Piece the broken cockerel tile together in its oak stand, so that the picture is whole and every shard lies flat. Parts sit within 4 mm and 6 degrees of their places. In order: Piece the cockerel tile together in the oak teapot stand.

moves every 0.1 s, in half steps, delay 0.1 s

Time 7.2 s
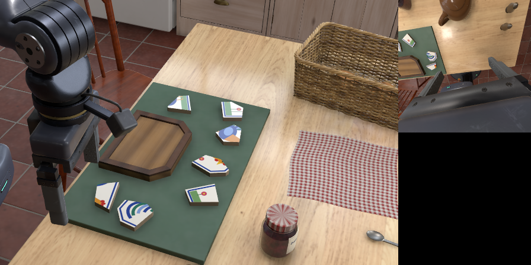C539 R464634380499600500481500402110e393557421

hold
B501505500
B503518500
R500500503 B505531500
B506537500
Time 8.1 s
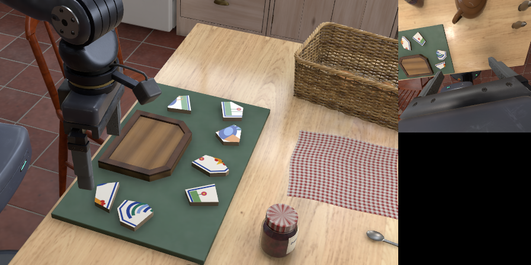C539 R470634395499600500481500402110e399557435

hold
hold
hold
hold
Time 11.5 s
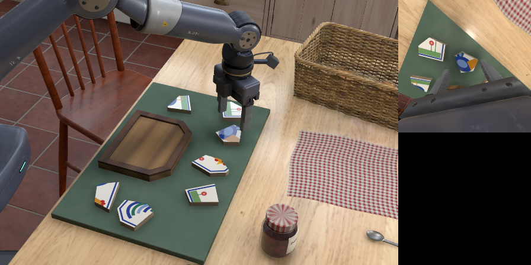C539 R528696501500600500558500418074e457602474

hold
hold
R498496499
hold
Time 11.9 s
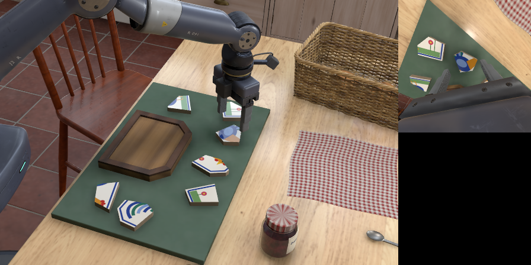C539 R528696501500600500558500418074e457602473

R498498499
R498508499
R498516496
R499522492
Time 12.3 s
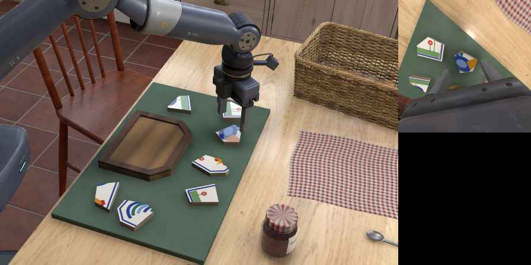C539 R528698501500600500558500418074e457602473

R500526490
R500526493
R499524494
R498520496
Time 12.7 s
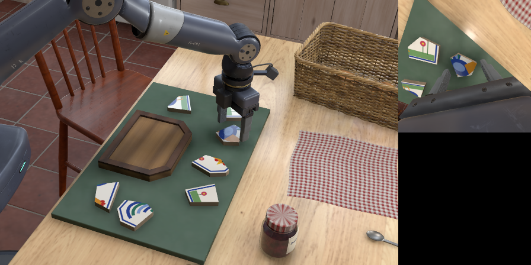C539 R528704499500600500558500418074e459605473

R497516498
R498510499
hold
R498500499
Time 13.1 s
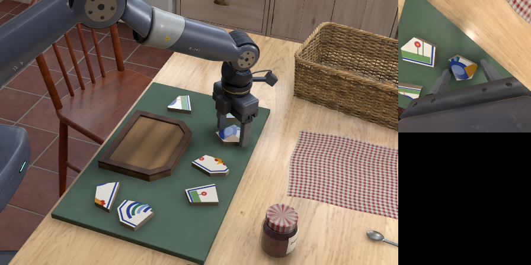C539 R528707499500600500558500418074e459607473

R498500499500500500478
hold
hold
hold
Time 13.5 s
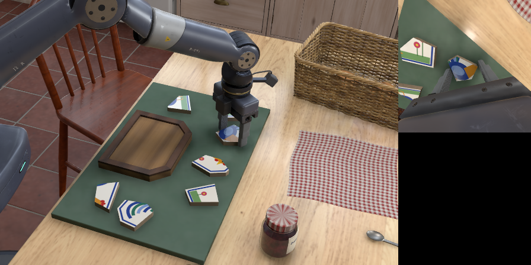C539 R528707499500600500558500418059e459607473

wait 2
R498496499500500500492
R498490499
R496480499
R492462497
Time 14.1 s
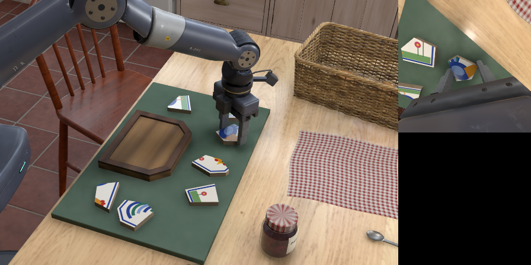C539 R528706499500600500558500418058e459607473

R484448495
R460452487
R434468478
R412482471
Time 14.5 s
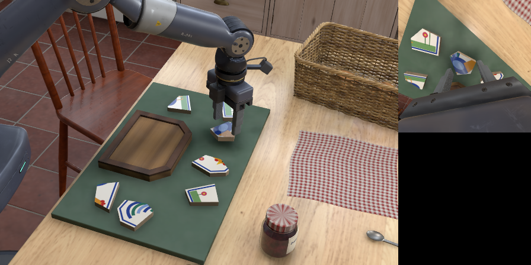C539 R520697497500600500558500418057e452594471

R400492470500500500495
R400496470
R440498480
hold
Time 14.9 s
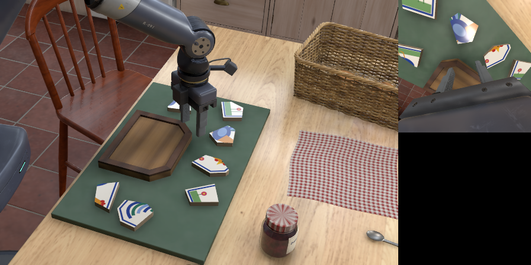C539 R502696492500600500558500418052e444583469

hold
R504496501500500500522
R513494502
R533496510
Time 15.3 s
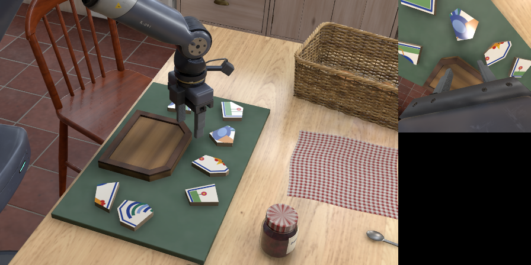C539 R503695492500600500558500418070e443583468

R555498516
R573500522
R576502525
R563508520
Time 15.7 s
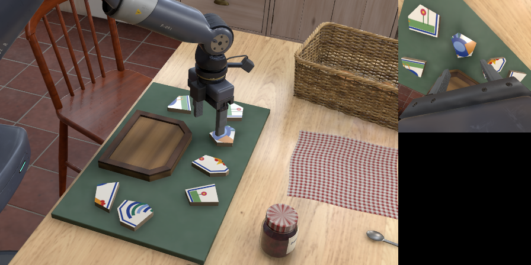C539 R518696497500600500558500418074e451592471

R543514512
R521514506
R506512502500502500500
R500506500
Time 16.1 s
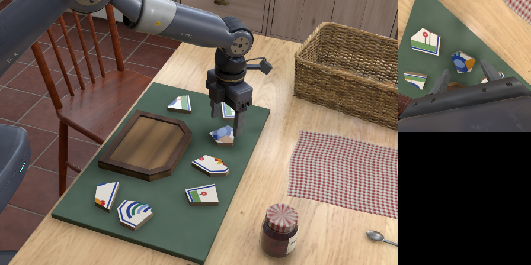C539 R524699498500600500557500418074e455599472

hold
hold
hold
R498506499
R498516499501498498500
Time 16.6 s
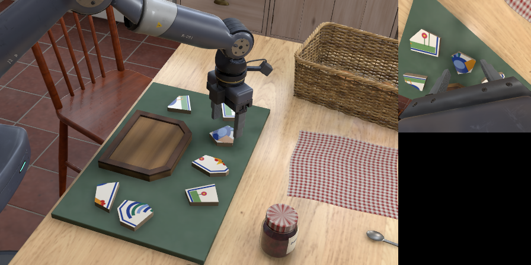C539 R524700498500600500557500418074e456600472

R500524497
R500524497
R498522499
R498516499
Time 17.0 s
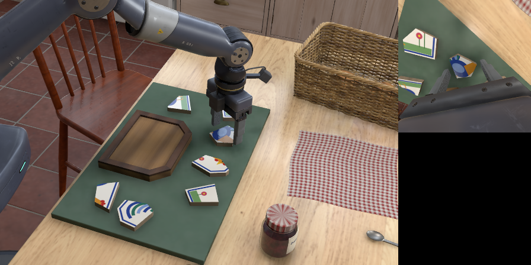C539 R525705498500600500558500418074e457602473

R497512498
R498506499
hold
hold
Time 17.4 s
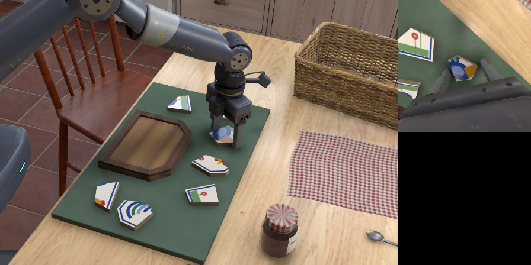C539 R525707498500600500558500418074e458603473

R498498499500500500478
hold
hold
hold
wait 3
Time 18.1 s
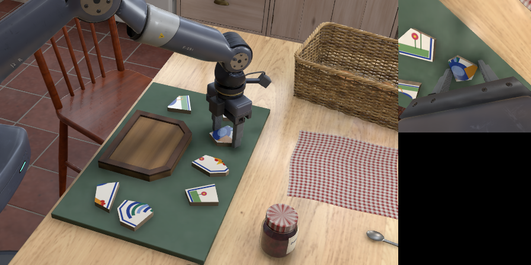C539 R525707498500600500558500418059e458603473

hold
R497496498
R497490498501500498492
R498480499
R494462498
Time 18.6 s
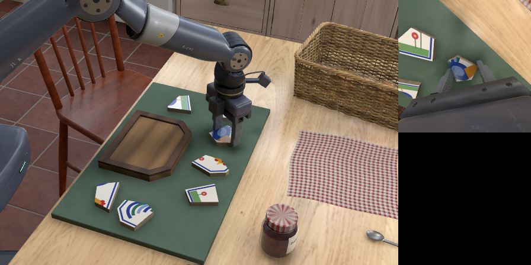C539 R524706498501600500558500418058e457602473

R484450495
R461452488
R440466480
R420480473
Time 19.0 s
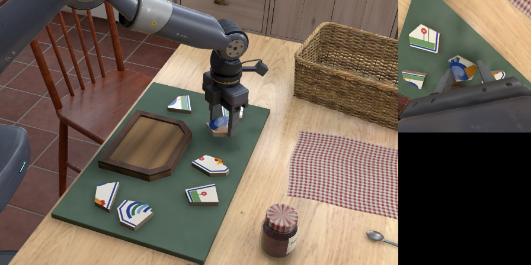C539 R521698497501600501558500418058e453595471

R406492469500500503500
R398498469
R401498468
R401498468
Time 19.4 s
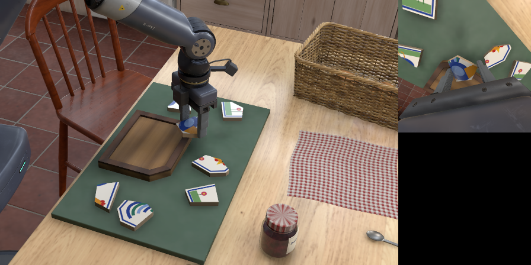C539 R499696491500600501558501418058e439579467

R410502470
R428510476
R450516483
R474518491
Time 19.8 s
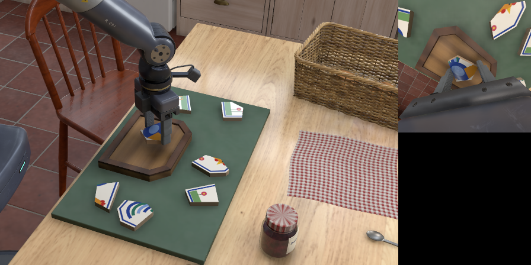C539 R482698485500600501558501418058e433573465

R491514496
hold
hold
hold
